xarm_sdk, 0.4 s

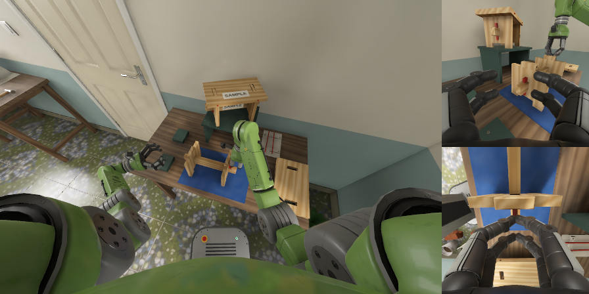R 445 -83 169, 1 4 -100, 95 -31 0, 0, tips 18 -5 146, 18 6 146, -18 5 146, -18 -5 146. L 506 302 174, 42 -91 0, -91 -42 0, 56, tips 18 36 136, 18 -36 136, -18 -36 136, -18 36 136. Base. Camera 104 1 833, 55 -1 -83, -1 -100 0
right.set_servo_cartesian([445.3, -83.4, 168.9, -179.8, -2.6, 72.2])
right.set_gripper_position(0)
right.move_thumb(18.0, -4.6, 145.9)
right.move_index(18.4, 5.5, 146.1)
right.move_middle(-18.4, 5.3, 146.5)
right.move_ring(-18.4, -4.8, 146.5)
left.set_servo_cartesian([506.1, 302.3, 174.1, 32.4, -89.8, 82.6])
left.set_gripper_position(375)
left.move_thumb(18.0, 35.8, 135.6)
left.move_index(18.4, -35.8, 136.0)
left.move_middle(-18.4, -35.9, 135.9)
left.move_ring(-18.4, 35.7, 136.1)
base.move(0.0, 0.0, 0.0)

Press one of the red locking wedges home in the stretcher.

right.set_servo_cartesian([446.5, -79.5, 159.2, -179.9, -2.8, 72.2])
right.move_thumb(18.1, -3.6, 144.9)
right.move_index(18.4, 1.5, 144.1)
right.move_middle(-18.4, 0.3, 144.5)
right.move_ring(-18.4, 0.2, 144.4)
left.set_servo_cartesian([506.2, 302.3, 174.1, 34.0, -89.8, 81.1])
left.set_gripper_position(377)
left.move_thumb(18.5, 35.3, 135.7)
left.move_index(18.4, -36.3, 136.4)
left.move_middle(-18.4, -36.2, 135.9)
left.move_ring(-18.4, 35.6, 136.3)
base.move(-0.1, 0.0, 0.0)
